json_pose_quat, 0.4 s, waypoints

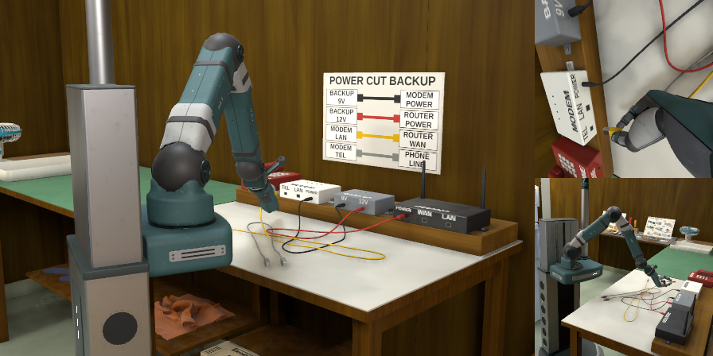R 485 483 78, 50 86 -6, 18 -17 -97, 0, tips 16 35 124, 17 56 125, 6 45 63. Base. Camera -275 -1181 453, 40 90 -17, 91 -41 -1
{"arm": {"position": [0.485, 0.483, 0.078], "rotation": [0.636, -0.720, 0.101, -0.258], "gripper": 0.000, "thumb": [0.016, 0.035, 0.124], "index": [0.017, 0.056, 0.125], "middle": [0.006, 0.045, 0.063]}, "base": [0.000, 0.000, 0.000]}

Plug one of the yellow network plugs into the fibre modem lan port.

{"arm": {"position": [0.518, 0.491, 0.073], "rotation": [0.632, -0.707, 0.192, -0.253], "thumb": [0.018, 0.045, 0.121], "index": [0.017, 0.046, 0.121]}}
